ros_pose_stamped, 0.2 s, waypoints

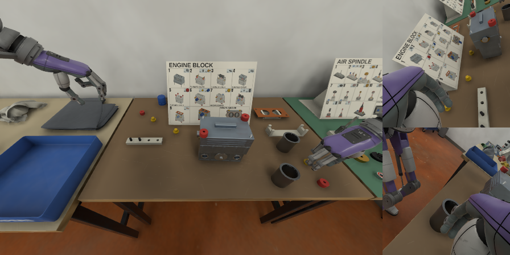R 389 -421 892, 0 1 -100, -13 99 1, 44, tips 15 17 124, 23 76 125, 7 76 126, -10 40 66. L 537 322 1042, 0 0 -100, -50 86 0, 38, tips 15 -21 124, 23 -73 126, 7 -74 125, -10 -40 66. Base. Head 0 45. Camera 182 0 1265, 71 0 -71, 0 -100 0
right_pose: {position: {x: 0.3893, y: -0.4214, z: 0.8916}, orientation: {x: 0.064, y: -0.998, z: -0.005, w: 0.000}}
right_gripper: {position: 0.0439}
right_thumb: {thumb_x: 0.0152, thumb_y: 0.0173, thumb_z: 0.1245}
right_index: {index_x: 0.0235, index_y: 0.0760, index_z: 0.1254}
right_middle: {middle_x: 0.0066, middle_y: 0.0764, middle_z: 0.1256}
right_ring: {ring_x: -0.0099, ring_y: 0.0402, ring_z: 0.0657}
left_pose: {position: {x: 0.5369, y: 0.3220, z: 1.0425}, orientation: {x: 0.261, y: -0.965, z: 0.001, w: 0.002}}
left_gripper: {position: 0.0378}
left_thumb: {thumb_x: 0.0152, thumb_y: -0.0206, thumb_z: 0.1242}
left_index: {index_x: 0.0233, index_y: -0.0732, index_z: 0.1255}
left_middle: {middle_x: 0.0067, middle_y: -0.0736, middle_z: 0.1252}
left_ring: {ring_x: -0.0100, ring_y: -0.0404, ring_z: 0.0658}
base: {forward: 0.0000, left: 0.0000, turn_left: 0.000}
head: {pan: 0.000, tilt: 0.785}

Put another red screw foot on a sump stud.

right_pose: {position: {x: 0.3763, y: -0.4410, z: 0.8792}, orientation: {x: 0.149, y: -0.989, z: 0.000, w: 0.001}}
right_gripper: {position: 0.0436}
right_thumb: {thumb_x: 0.0154, thumb_y: 0.0171, thumb_z: 0.1244}
right_index: {index_x: 0.0233, index_y: 0.0760, index_z: 0.1254}
right_middle: {middle_x: 0.0058, middle_y: 0.0767, middle_z: 0.1256}
right_ring: {ring_x: -0.0099, ring_y: 0.0403, ring_z: 0.0654}
left_pose: {position: {x: 0.5367, y: 0.3221, z: 1.0419}, orientation: {x: 0.260, y: -0.965, z: 0.001, w: 0.003}}
left_index: {index_x: 0.0233, index_y: -0.0731, index_z: 0.1256}
left_middle: {middle_x: 0.0067, middle_y: -0.0737, middle_z: 0.1252}
left_ring: {ring_x: -0.0100, ring_y: -0.0405, ring_z: 0.0653}
head: {pan: 0.000, tilt: 0.783}
